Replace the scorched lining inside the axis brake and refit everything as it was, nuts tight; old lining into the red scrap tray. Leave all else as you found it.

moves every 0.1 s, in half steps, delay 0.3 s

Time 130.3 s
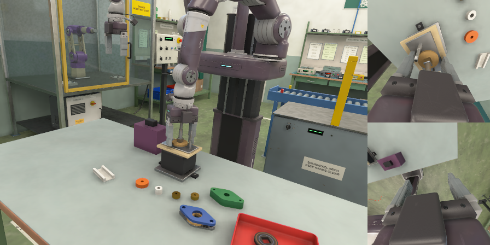C519 R429523530500600501423500564094e478417542 L504586445500600500407500464069e521461455

L503424500
L504412495500498500500
L508410483500496500506
L515440448501490498500
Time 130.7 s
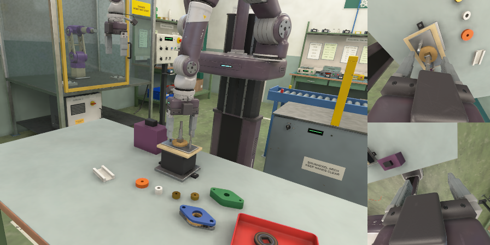C519 R429523530500600501423500564094e478417542 L504575445500600500407500464069e525452457

L519474414501482498500
L523500399500478500500
L525514397498478499500
L522530403498478499500
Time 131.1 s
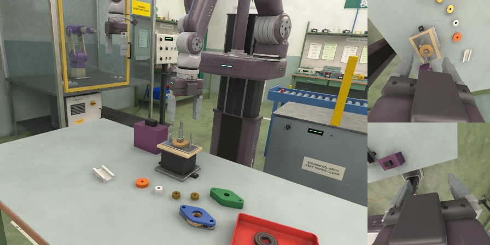C519 R429523530500600501423500564094e478417542 L506562435500600500410500457075e532443453

L522542410498478499500
L522550413497478500500
L521556415499478502500
L519558414499480502500
